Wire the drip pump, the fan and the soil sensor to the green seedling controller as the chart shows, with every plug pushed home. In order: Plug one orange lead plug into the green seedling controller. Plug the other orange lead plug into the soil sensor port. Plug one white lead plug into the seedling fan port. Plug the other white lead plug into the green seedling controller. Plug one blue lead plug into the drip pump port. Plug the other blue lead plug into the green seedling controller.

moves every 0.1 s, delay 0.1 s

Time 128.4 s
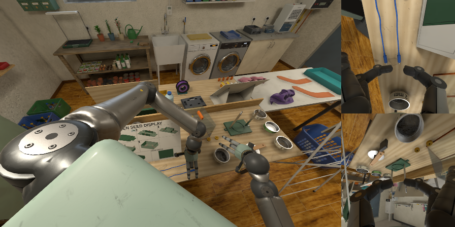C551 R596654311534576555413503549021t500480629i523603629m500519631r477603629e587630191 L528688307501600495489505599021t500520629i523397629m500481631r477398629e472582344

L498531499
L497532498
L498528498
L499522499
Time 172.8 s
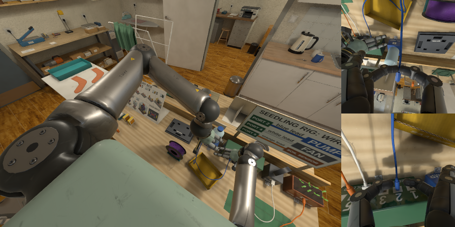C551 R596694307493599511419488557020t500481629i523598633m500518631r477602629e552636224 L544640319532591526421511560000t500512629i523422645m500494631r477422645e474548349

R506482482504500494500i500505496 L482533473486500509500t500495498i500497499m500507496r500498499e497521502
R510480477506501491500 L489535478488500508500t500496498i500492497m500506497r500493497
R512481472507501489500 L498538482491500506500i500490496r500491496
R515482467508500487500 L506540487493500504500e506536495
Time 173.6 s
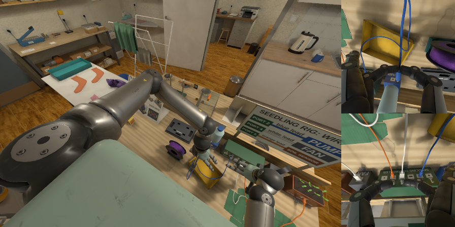C551 R607678284524592531418502557021t500480629i523601631m500519631r477603629e548638193 L543673305514599500419512558000t500512629i523412640m500494631r477412640e479569346

R518484464510500485500e464489468 L519529509497500501500i500497498r500497498
R517484466509500485500i500503497e462487474 L522524515497500501500r500496498
R516485468509501485500e469486475 L522519519498501501500i500498498r500497498
R514488471508501487500e479486475 L521515518
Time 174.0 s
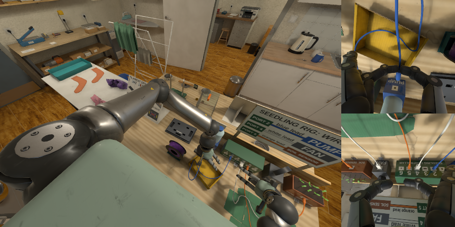C551 R616671270543579543419512558021t500480629i523601631m500519631r477603629e533633178 L552686310511599495419512557000t500512629i523409638m500494631r477408638e486576341

R511490476506500490500e488488478 L518512515499500500500r500499499
R508493484504500493500 L512508510
R505495490503500495500 L507505507500500500500
R501497495 L503502503500500500500
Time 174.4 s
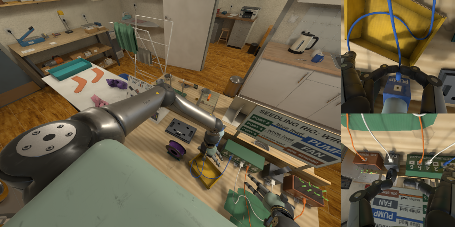C551 R621667261553569549422518560021t500480629i523601631m500519631r477603629e526628169 L559691316510599493419512557000t500512629i523407637m500494632r477407637e491579338

L500500501
hold
hold
hold
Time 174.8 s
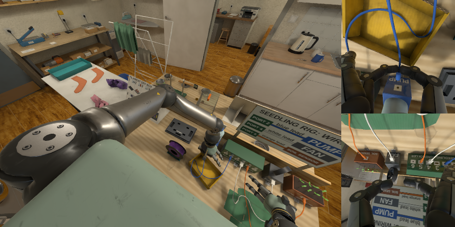C551 R621667260554568550422518560021t500480629i523601631m500519631r477603629e526627167 L560691317510599493419512557000t500512629i523407637m500494632r477407637e492580337

hold
L499499500
L498499501
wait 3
R499499500 L504504507503499498500
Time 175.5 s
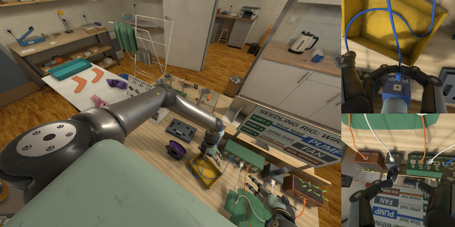C551 R621667260554568550422518560021t500480629i523601631m500519631r477603629e526627167 L560691317510599493419512557000t500512629i523407637m500494632r477407637e492579337

L509508514507499495500
L511510516508499494500
L511509515507499495500
L507506510505499497500
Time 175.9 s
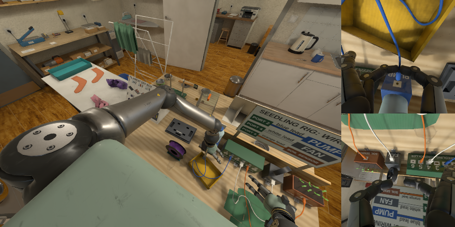C551 R621667261554568550422518560021t500480629i523601631m500519631r477603629e526627167 L563694322516599501419512557000t500512629i523407637m500494632r477407637e492581336

L503503506
L502502503
L502501503
L501500503
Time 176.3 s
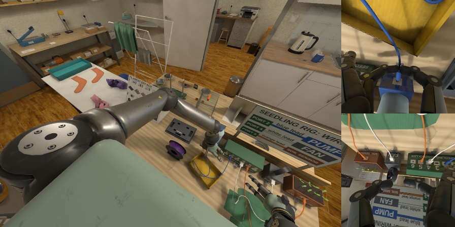C551 R621667261554568550422518560021t500480629i523601631m500519631r477603629e526627167 L566696326518598505419512557000t500512629i523407637m500494632r477407637e493583335

L501498503
Le502496500
hold
hold
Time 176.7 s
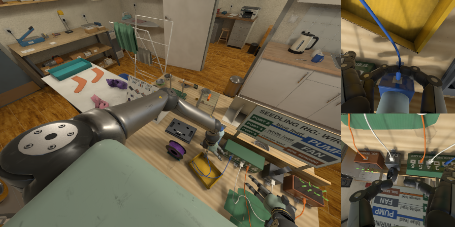C551 R621667261554568550422518560021t500480629i523601631m500519631r477603629e526627167 L567696327518598505419512557000t500512629i523407637m500494632r477407637e494582335

hold
hold
hold
L501498502i500499500r500499500
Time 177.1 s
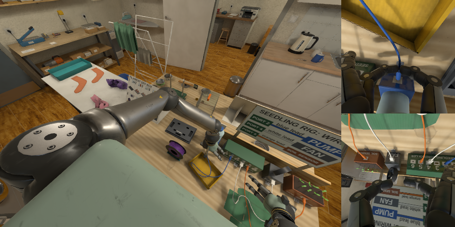C551 R621667261554568550422518560021t500480629i523601631m500519631r477603629e526627167 L567696327518598505419512557000t500512629i523407637m500494632r477407637e494582335

L503497505i500499499r500499499
L505496506m500507496
L505496507500500499500t500495497m500508495r500499499
R499500500 L505495507i500500501r500501500
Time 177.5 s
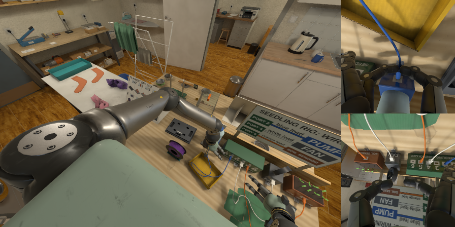C551 R621667261554568550422518560021t500480629i523601631m500519631r477603629e526627168 L568696328518598505419512557000t500512629i523407636m500494632r477407636e495582335

L505495508t500494497i500501501m500509494r500502501
Li500503502m500510494r500503502
L505496507t500493496i500502501m500511493r500502502
Lt500492496i500503502r500502502
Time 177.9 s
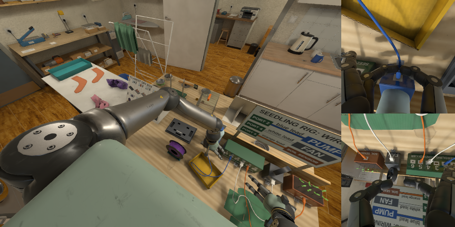C551 R621667261554568550422518560021t500480629i523601631m500519631r477603629e526627168 L568695329518598504419512557000t500512629i523408638m500494631r477408637e495582335

Lt500492495m500512492r500503502
Lt500491495i500503502m500513491r500503502
L503498505
L502499503t500490494i500503502m500514490r500503502
L501500501
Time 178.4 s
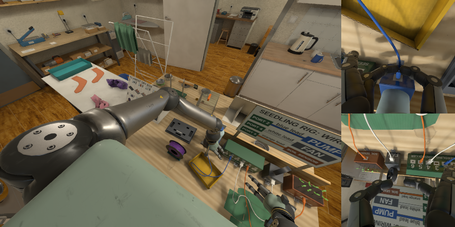C551 R621667261554568550422518560021t500480629i523601631m500519631r477603629e526627168 L568696328518598504419512557000t500512629i523411640m500494631r477412640e495582335

L499501499i500504502m500516489r500503502
hold
Lt500489493i500503502m500517488r500502501
Lt500488493i500504502m500518487r500502501
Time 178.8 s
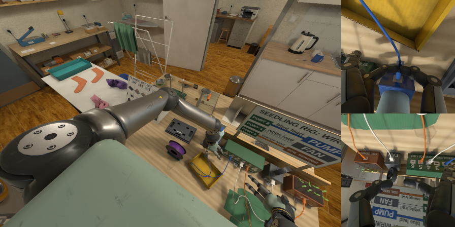C551 R621667261554568550422518560021t500480629i523601631m500519631r477603629e526627167 L567696328518598505419512557000t500512629i523416642m500494631r477415642e494582335

Lt500489493i500505502m500517488r500503501
Lt500492495i500504502m500512492r500504502
Lt500493496i500504502m500511493r500505502
L501498502r500505502
L503498505
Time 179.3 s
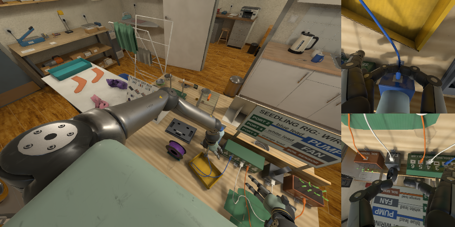C551 R621667261554568550422518560021t500480629i523601631m500519631r477603629e526627167 L567696328518598505419512557000t500512629i523421645m500494632r477420644e494582335

L505498507m500512493
L507498509t500491495m500514491
L506498510t500490494m500516489
L505499509t500489493m500517488
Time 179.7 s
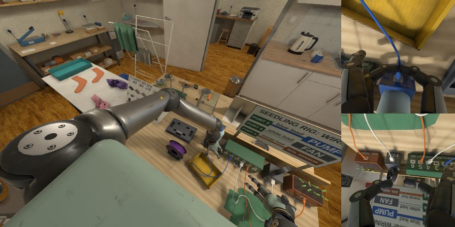C551 R621667261554568550422518560021t500480629i523601631m500519631r477603629e526627168 L569696329518598504419512557000t500512629i523422645m500494632r477422645e496582335

L504498506t500488492m500519486
L504495506t500487491m500521484
hold
Lt500486491
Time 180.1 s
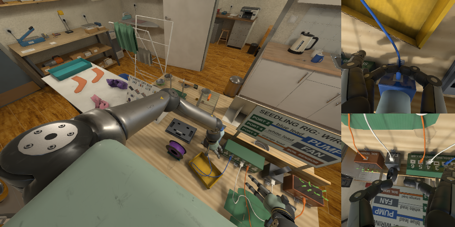C551 R621667261554568550422518560021t500480629i523601631m500519631r477603629e526627168 L569697329518598504419512557000t500512630i523422645m500495632r477422645e496582334

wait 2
L502496504
L500497501
L498498499
L496499497
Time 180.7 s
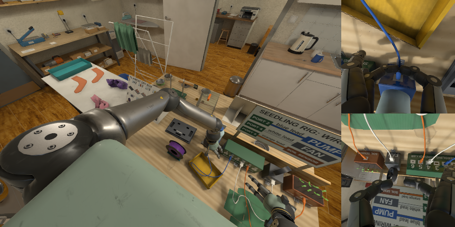C551 R621667261554568550422518560021t500480629i523601631m500519631r477603629e526627168 L568696329518598505419512557000t500512630i523422645m500494632r477422645e495582334

L496499496
hold
hold
L499499498
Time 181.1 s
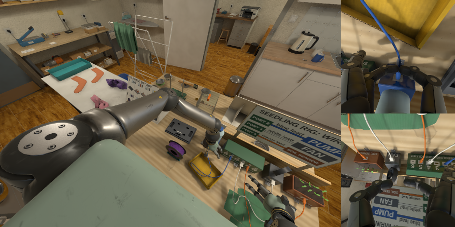C551 R620667260554568550422518560021t500480629i523601631m500519631r477603629e525627167 L567696328519598505419513557000t500511630i523422645m500494632r477422645e494582334

L500499500i500500499m500521484
Lt500491493i500493497m500514489r500493497
Lt500500498i500486492m500500496r500483491
Lt500506500i500478486m500490498r500481489
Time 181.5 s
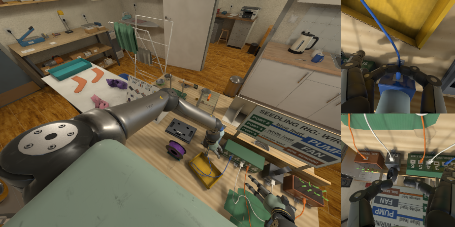C551 R621667261554568550422518560021t500480629i523601631m500519631r477603629e526627167 L568696329518598505419512557000t500511630i523419644m500494632r477419643e494582334

Lt500507500i500482487m500489499r500485490
Lt500508501i500488491m500490501r500491493
Lt500505500m500495501r500495495
Lt500501499m500499500r500496496
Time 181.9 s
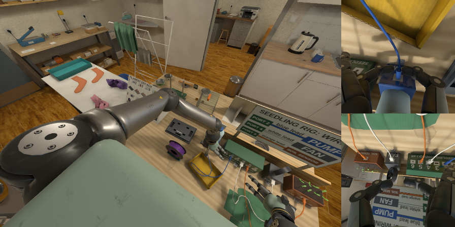C551 R621667261554568550422518560021t500480629i523601631m500519631r477603629e526627167 L568696329519598505419512557017t500518629i523399630m500484630r477400632e494582334

L499499500
Lt500499500r500498498
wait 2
L499498499t500502500m500498500
L498495498r500497498
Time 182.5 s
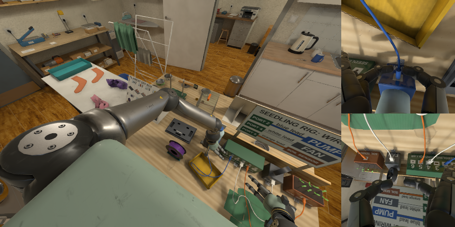C551 R621667261554568550422518560021t500480629i523601631m500519631r477603629e526627167 L568696329519598505419512557017t500518629i523398629m500483630r477402633e494582334

L497492498
L496489495r500496496e497491505
L495487489499500500500t500498500m500502500r500497497e498491505
L496488482498500499500t500495500m500505500e497494504
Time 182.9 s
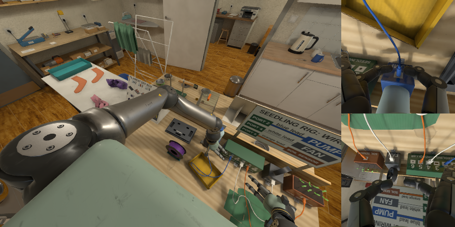C551 R621667261554568550422518560021t500480629i523601631m500519631r477603629e526627167 L567693327519598505419513557021t500520629i523398629m500481630r477399631e493580336

L498488475497501499500
L500493468496501499500t500496500m500505500
L502497463496501498500t500497500m500505500
L504498459495501497500t500497500
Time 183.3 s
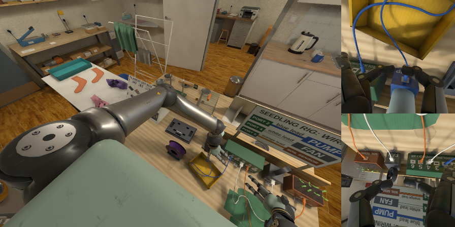C551 R621667261554568550422518560021t500480629i523601631m500519631r477603629e526627167 L567689315520598500420517557011t500515629i523398629m500487630r477398629e492579337

L504499459495500497500t500497500
L503500464495500498500t500498499i500501501m500505498r500501501
L503499471496501498500t500499500i500499500m500501500r500499500
L502499479497501499500t500499499m500502499e505502496
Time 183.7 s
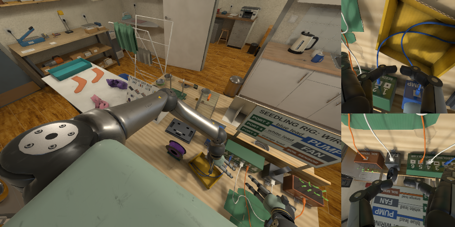C551 R621667261554568550422518560021t500480629i523601631m500519631r477603629e526627167 L569689299524597493421524556004t500513629i523398629m500491630r477398629e493583335

L500500486t500499500m500498501
L500499493
hold
hold
